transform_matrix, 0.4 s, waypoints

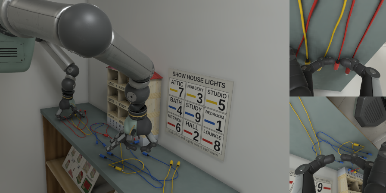R 415 -345 131, 17 20 -97, -76 65 1, 12, tips 0 -16 129, 23 101 130, 0 14 131, -23 101 131. L 358 432 1, -3 26 -97, -98 -20 -2, 11, tips 0 15 128, 23 -103 128, 0 -13 131, -23 -103 129. Base. Camera -3 -1067 542, 50 83 -25, 86 -51 4
right matrix: -0.633 -0.756 0.167 0.415 -0.729 0.655 0.200 -0.345 -0.260 0.005 -0.966 0.131; gripper: 0.012; thumb: 0.000 -0.016 0.129; index: 0.023 0.101 0.130; middle: 0.000 0.014 0.131; ring: -0.023 0.101 0.131
left matrix: 0.200 -0.979 -0.028 0.358 -0.946 -0.201 0.256 0.432 -0.256 -0.025 -0.966 0.001; gripper: 0.011; thumb: 0.000 0.015 0.128; index: 0.023 -0.103 0.128; middle: 0.000 -0.013 0.131; ring: -0.023 -0.103 0.129
base: 0.000 0.000 0.000

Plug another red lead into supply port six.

right matrix: -0.633 -0.756 0.166 0.415 -0.729 0.655 0.200 -0.345 -0.260 0.005 -0.966 0.131; index: 0.023 0.102 0.130; ring: -0.023 0.102 0.130
left matrix: 0.199 -0.980 -0.028 0.357 -0.946 -0.199 0.257 0.433 -0.257 -0.025 -0.966 -0.002; gripper: 0.000; thumb: 0.000 0.011 0.128; index: 0.023 -0.103 0.129; middle: 0.000 -0.007 0.131; ring: -0.023 -0.102 0.129
